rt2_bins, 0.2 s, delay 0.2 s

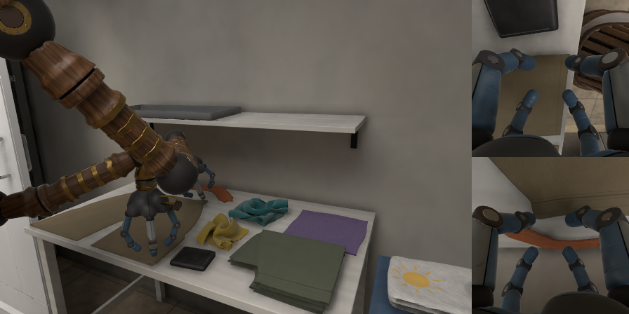R 816 -97 62, 48 0 -88, 62 70 34, 68, tips 0 -44 179, 44 0 179, 0 43 179, -44 0 179. L 386 -213 54, 0 0 -100, -71 -71 0, 67, tips 0 44 179, 43 0 178, 0 -43 178, -43 0 178. Base. Camera -260 -855 545, 85 46 -25, 46 -89 -3

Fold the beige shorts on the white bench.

0 131 130 123 128 130 128 166 128 128 128 128 128 128 128 128 128 128 128 128 129 129 122 128 128 128 167 128 128 128 128 128 128 128 128 128 128 128 128 128 128 128
